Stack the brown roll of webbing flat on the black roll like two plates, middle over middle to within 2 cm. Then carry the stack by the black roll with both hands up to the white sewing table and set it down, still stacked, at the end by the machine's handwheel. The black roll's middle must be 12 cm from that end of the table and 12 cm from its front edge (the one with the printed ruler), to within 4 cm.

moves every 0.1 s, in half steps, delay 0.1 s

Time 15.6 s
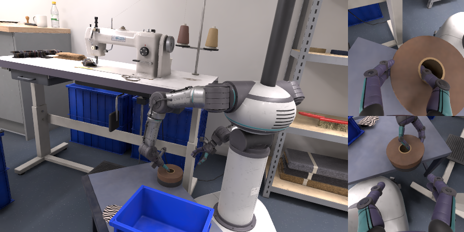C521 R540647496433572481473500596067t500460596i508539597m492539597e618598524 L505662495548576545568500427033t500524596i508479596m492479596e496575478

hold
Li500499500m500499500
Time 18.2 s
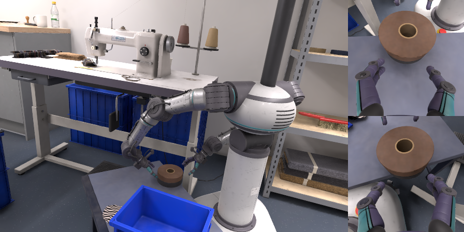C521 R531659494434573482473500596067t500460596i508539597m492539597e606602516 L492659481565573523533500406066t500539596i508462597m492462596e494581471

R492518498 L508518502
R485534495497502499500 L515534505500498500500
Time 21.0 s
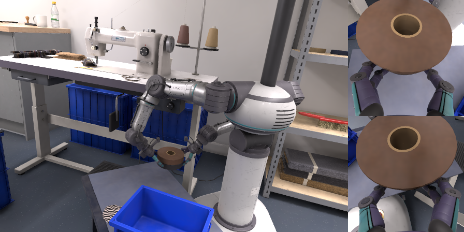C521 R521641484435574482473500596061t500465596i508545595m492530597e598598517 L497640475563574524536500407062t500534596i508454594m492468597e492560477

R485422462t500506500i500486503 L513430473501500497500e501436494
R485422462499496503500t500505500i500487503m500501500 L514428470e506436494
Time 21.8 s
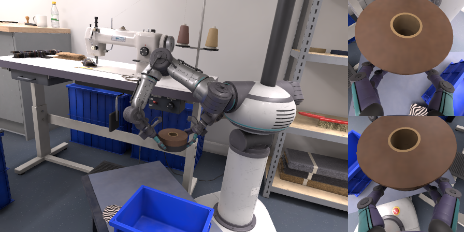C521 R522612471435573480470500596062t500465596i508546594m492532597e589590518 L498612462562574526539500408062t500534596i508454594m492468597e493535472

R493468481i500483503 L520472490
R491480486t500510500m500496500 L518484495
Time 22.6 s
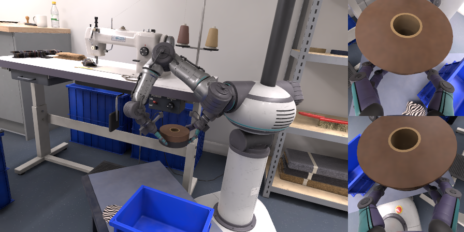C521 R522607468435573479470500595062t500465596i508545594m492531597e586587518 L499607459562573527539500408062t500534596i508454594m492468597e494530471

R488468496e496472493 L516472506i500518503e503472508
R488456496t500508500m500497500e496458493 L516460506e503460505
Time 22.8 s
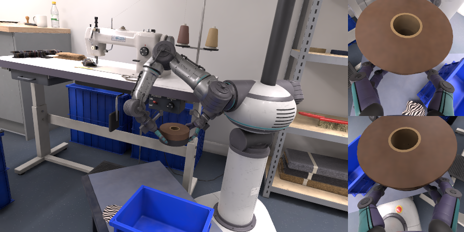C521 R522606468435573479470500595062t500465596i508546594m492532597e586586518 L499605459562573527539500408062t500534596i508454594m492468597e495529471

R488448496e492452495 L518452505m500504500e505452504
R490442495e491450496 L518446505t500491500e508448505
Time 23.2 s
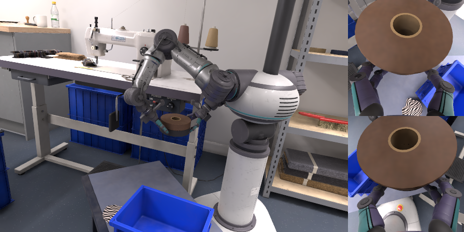C521 R522594468435573479470500595062t500465596i508546594m492532597e586577518 L499593459562573527539500408062t500534596i508454594m492468597e496519471

R488456496e494458494 L515460505e502458503
R490454495t500507501e494456494 L517458504e502456503
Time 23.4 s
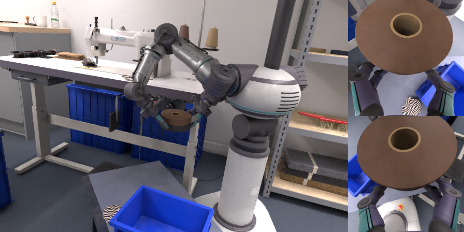C521 R522589468435573479470500595062t500465596i508546594m492532597e586572518 L499589459563573527539500408062t500534596i508453594m492468597e496514471

R490454495e494456494 L517458504e502456503
R490454495e494456494 L515460505e502456503
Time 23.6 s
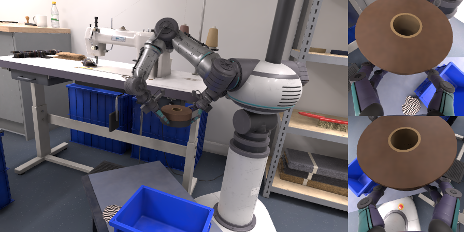C521 R522585468435573479470500595062t500465596i508546594m492531597e586567518 L499584459563573527539500408062t500534596i508453594m492468597e496510471

R488454496i500485503e494456494 L516460506e502458503
R488454496e494454494 L516458506e505454504
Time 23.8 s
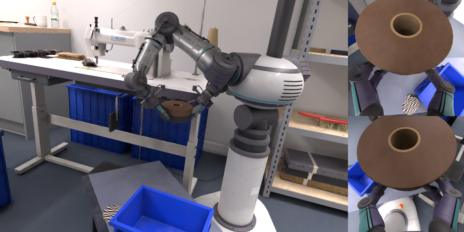C521 R522581468435573479470500595062t500465596i508545594m492531597e586563518 L499581459563573527539500408062t500534596i508454594m492468597e495505471

R490456495e495456496 L516458506e502456503
R490454495e494456494 L517458504e502456503
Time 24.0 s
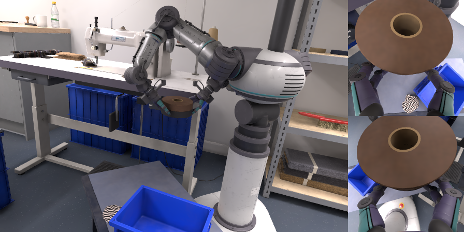C521 R522576468435573479470500595062t500465596i508546594m492531597e586558518 L499575459562573527539500408062t500534596i508454594m492468597e496500471

R490454495e494456494 L517460504e502456503
R488454496e494456494 L515460505e502456503
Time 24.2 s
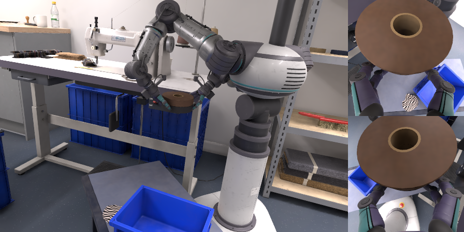C521 R522571468435573479470500595062t500465596i508546594m492531597e586553518 L499570459563573527539500408062t500534596i508453594m492468597e495496471

R488460496e497458495 L516464506e500460504
R490470495e498464494 L516472506e498468504
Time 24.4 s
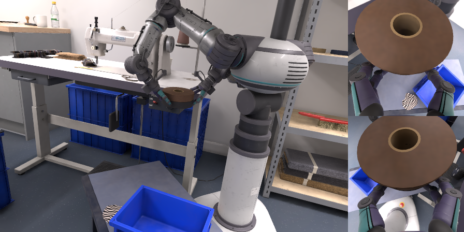C521 R522566468435573479470500595062t500465596i508546594m492531597e586549518 L498566459562573527539500408062t500534596i508453594m492468597e495491471

R490482495 L518486505
hold
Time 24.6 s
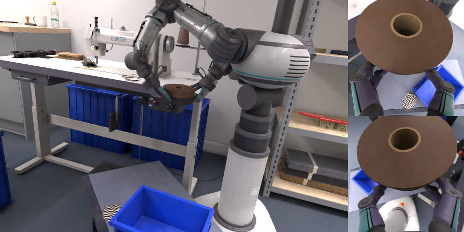C521 R522564468435573479470500595062t500465596i508546594m492532597e586545517 L499563459563573526539500408062t500534596i508454594m492468597e495487471

R488496496 Lt500492501m500503501
Li500517504
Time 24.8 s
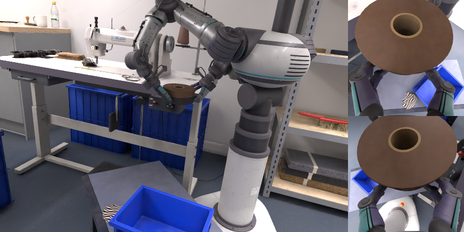C521 R522564468435573479470500595062t500465596i508546594m492532597e587544517 L499563459562573527539500408062t500534596i508454594m492468597e495487471

L515500505i500517503
Lt500490500i500518503m500504500
R488492496 L516496506t500488500i500520503m500507500
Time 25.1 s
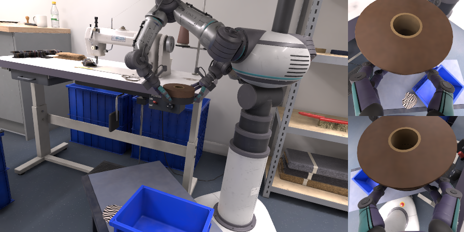C521 R522564468435573479470500595062t500465596i508546594m492532597e586544517 L499563459562573526539500408062t500534596i508453594m492468597e495487471

R487484499 L515488509t500486500i500521503m500508500
R487474506 L515478516t500487500m500507500
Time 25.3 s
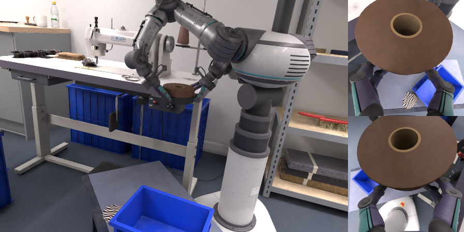C521 R522563468435573479470500595062t500465596i508546594m492532597e586544517 L498563459562573526539500408062t500534596i508454594m492468597e495487471

R487468513 L515472524
R489466524499500503500 L515472535
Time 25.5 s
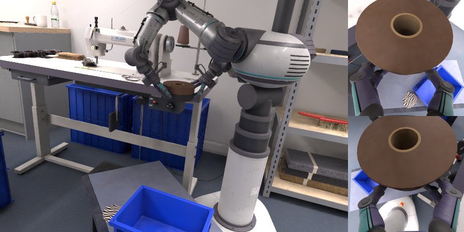C521 R522561469435573479470500595062t500465596i508546594m492532597e586543518 L498561460562573527539500408062t500534596i508454594m492468597e496485472

R489468535 L517472546t500489500i500519503m500506500
R492468548499500503500 L519472559502504499500m500505500e540480529
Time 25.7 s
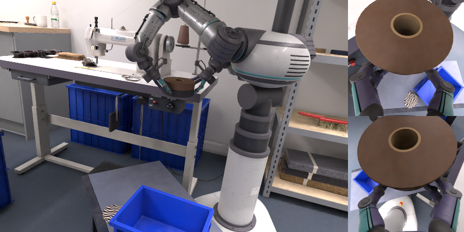C521 R522557473435573479470500595062t500465596i508546594m492532597e586541520 L498557464563573526539500408062t500534596i508454594m492468597e499483473

R494468558 L519472568t500490500i500518503e545482533
R494472565499500503500 L520476577m500504500e545486530
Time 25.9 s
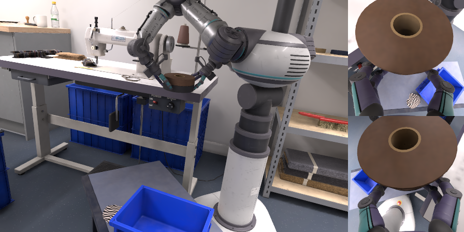C521 R522554479435573480471500596062t500465596i508546594m492532597e588539523 L498554470562574526538500407062t500534596i508454594m492468597e502480475

R494478570 L521480582502502496500t500491500e543490527
R497482573499500503500 L522484583i500517503m500503500e540496526
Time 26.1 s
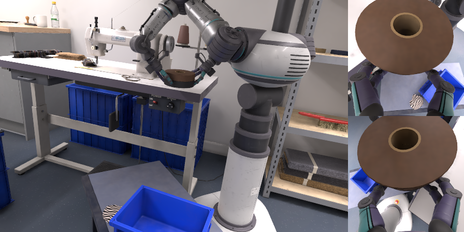C521 R523552486435573480471500596062t500465596i508546594m492532597e592537527 L499552478562574526538500407062t500534596i508454594m492468597e507479478

R497484573 L524488582e536500527
R497488573 L524492582t500492500e533504526
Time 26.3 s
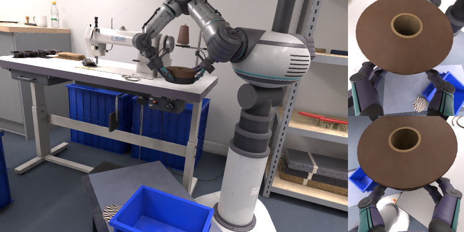C521 R524551494435573480471501596062t500465596i508546594m492532597e596535530 L500550486563573526538500407062t500534596i508454594m492468597e510479481

R498494575 L523496585t500493501m500502501
R498498575e526498512 L523502585i500516503
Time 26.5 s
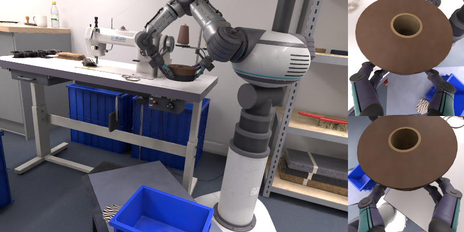C521 R524550503435573480471501596062t500465596i508546594m492532597e600534533 L500549494563573526538500407062t500534595i508454594m492468597e513479483

R499502574e521502508 L525508584501504497500
R499510569 L522512580t500491500i500517503m500504500
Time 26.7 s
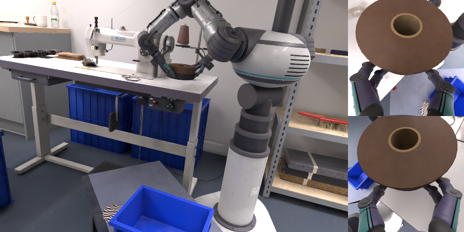C521 R525550511435573480471501596062t500465596i508546594m492532597e604533535 L501549502563573525538500407062t500534596i508454594m492468597e515480485

R498516565501500502500 L522518576t500488500i500520503m500506500
R496522554 L520524565t500487500i500521503m500507500
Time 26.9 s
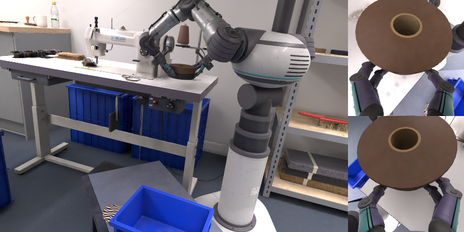C521 R526552519435573480472501596062t500465596i508546594m492532597e607533536 L502551510563573525537499407062t500534596i508454594m492468597e516483488

R496526543 L520530554
R495528529 L518532540i500520503
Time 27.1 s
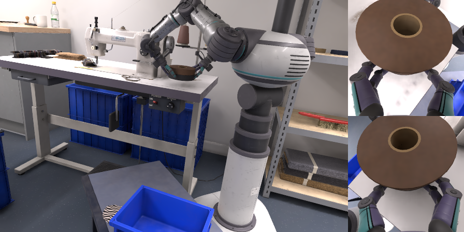C521 R527554524435573481472501596062t500465596i508546594m492531597e609534536 L502553515563573525537499407062t500534596i508454594m492468597e516486490

R493528519 L518532529t500488500m500506500
R491526508 L516528518t500489500i500519503
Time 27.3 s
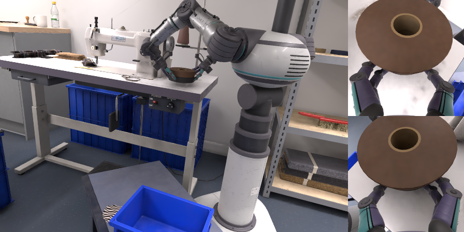C521 R527558528435573481472501596062t500465596i508546594m492531597e610534536 L503557520563573525537499407062t500534596i508454594m492468597e515490491

R490518499 L515522512m500505500
R490510495 L514514508t500490500
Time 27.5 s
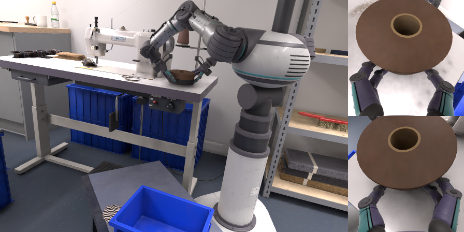C521 R527560530435573481472501596062t500465596i508545594m492531597e610535536 L503560521563573525537499407062t500534596i508454594m492468597e515492492

L515506505i500518503
hold
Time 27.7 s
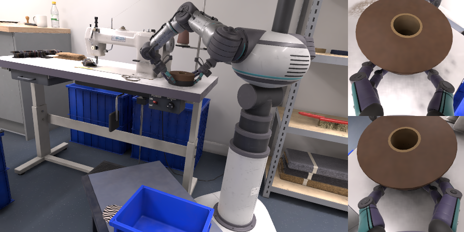C521 R527562530435573481472500596062t500465596i508546594m492531597e611536535 L503561521563573525537500407062t500534596i508454594m492468597e514493492

Lm500504500
Lt500491500
R489500493t500506500m500499500 L514504503
R489502493e490510492 L514506503
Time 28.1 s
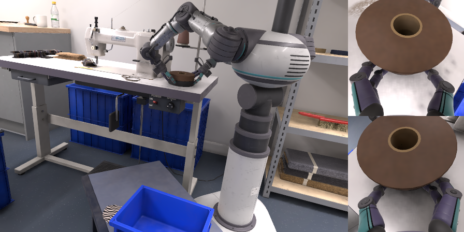C521 R527562530435573481472500596062t500465596i508545594m492531597e611536535 L503561521563573525537500407062t500534596i508454594m492468597e514493492

R490504492 L515506505e510506508
Rt500506501i500486503m500500501
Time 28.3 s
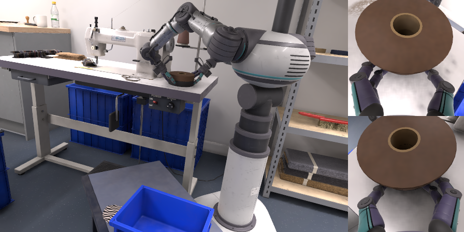C521 R527562530434573481472500596062t500465596i508545594m492531597e610537535 L503561521563573525537500407062t500534596i508454594m492468597e514494492

Rt500505501m500500501 L513504506502502499500
R490502495i500486503
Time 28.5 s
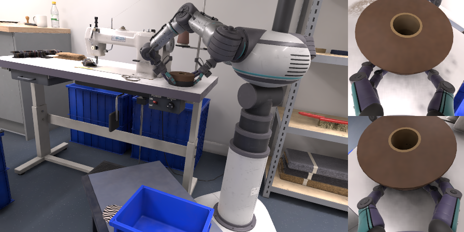C521 R527562530434573481472500596062t500465596i508545594m492532597e610537535 L503561521563573525537500407062t500534595i508454594m492468597e515494493

hold
Rt500507500i500485503m500499500 Li500517503
R494502494t500506501i500486503m500500501 L508502502t500493501i500516503m500502500
R502502496t500500501i500491503m500505501 L502502499t500499502i500511504m500497501
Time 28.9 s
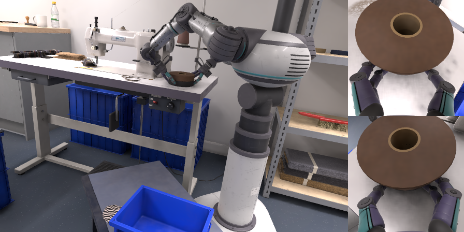C521 R527562530434573481472500596062t500465596i508545594m492531597e610537535 L503561521563573525537500407062t500534595i508454594m492468597e515494493

R515498498t500496500i500493502m500507500 L491498494t500504501i500508503m500494500
R529492501t500491500i500499502m500511500 L481492486t500509500i500502502m500488500
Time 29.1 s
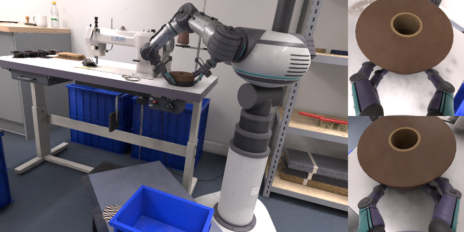C521 R528562530434573481472500596062t500465596i508545595m492532597e611537535 L503562521564573525537500407062t500535596i508454595m492468597e514494492

R538480500t500495499i500497501m500507499 L474480478t500506499i500502500m500494499
R544466496t500494499i500503500m500507499 L473466472t500507499i500497500m500493499
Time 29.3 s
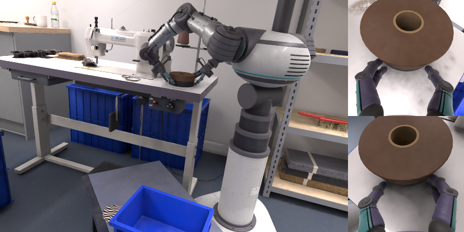C521 R530561530434573480472500596066t500461597i508541596m492537597e614537536 L501561519564573525536500407065t500538597i508460597m492463597e513494492

R546454490t500493499i500506500m500507499 L476454466t500507500i500494500m500493500
R543444485t500492500i500508500m500508500e534482509 L482444464t500507500i500492500m500492500e502464485
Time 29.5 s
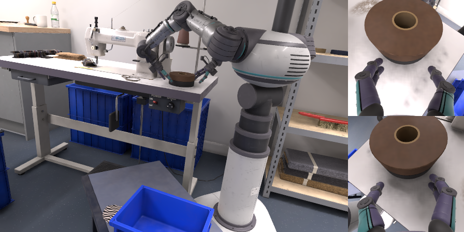C521 R535558529434573480471500596072t500458596i508541597m492541597e618535537 L498558517564573525536500407072t500542596i508459597m492459597e512492490

R535442480e526482507 L489442464t500506500
R530444481e519480507 L494444468t500503500
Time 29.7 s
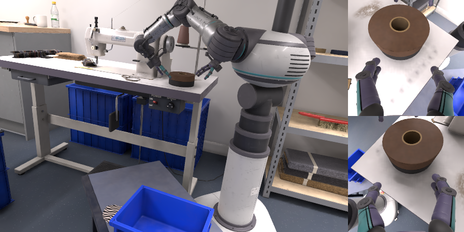C521 R539552528434573480471500596083t500453596i508547597m492547597e622533538 L496552513564573525536500407083t500547596i508453597m492453597e512488488

R526450481 L496450472m500499500
R520458483 L499456477
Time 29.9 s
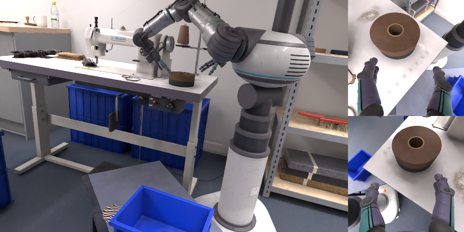C521 R543546526434573480472500596083t500450596i508549597m492550597e624531539 L495546509564573525536500407083t500550596i508451596m492451597e513484486

R511468488 L501470483
R506484494 L502486492
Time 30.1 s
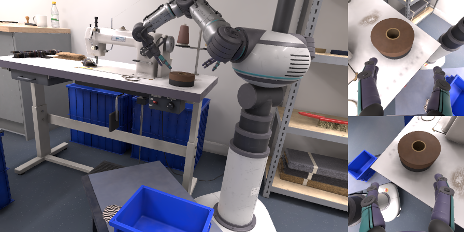C521 R545543524434573480471500596083t500450596i508549597m492550597e625529539 L495542507564573525536500407083t500550596i508451597m492451597e514480485

hold
hold
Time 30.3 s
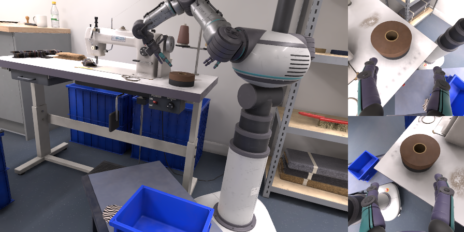C521 R546540523434573480471500596083t500450596i508549597m492549597e625528540 L495540506564573525536500407083t500550596i508451597m492450597e514479484

hold
hold
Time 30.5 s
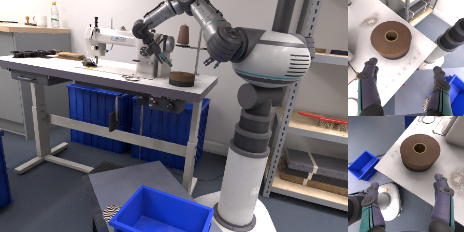C521 R546539523434573480471500596083t500450596i508549597m492549597e625528540 L496539506564573525536500407083t500550596i508451597m492450597e514479484

hold
hold
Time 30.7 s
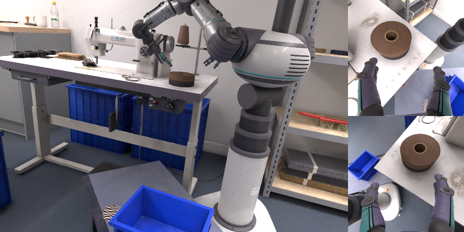C521 R546540523434573480471500596083t500450596i508549597m492549597e625528540 L496539506564573525536500407083t500550596i508451597m492450597e514479484

hold
hold
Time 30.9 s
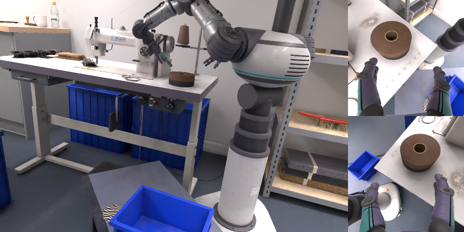C521 R546540523434573480471500596083t500450596i508549597m492549597e625528540 L496539506564573525536500407083t500550596i508451597m492450597e514479484

hold
hold
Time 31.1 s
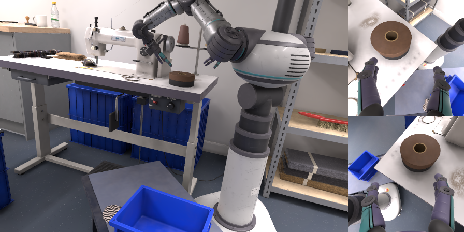C521 R546540523434573480471500596083t500450596i508549597m492549597e625528540 L496539506564573525536500407083t500550596i508451597m492450597e514479484

done
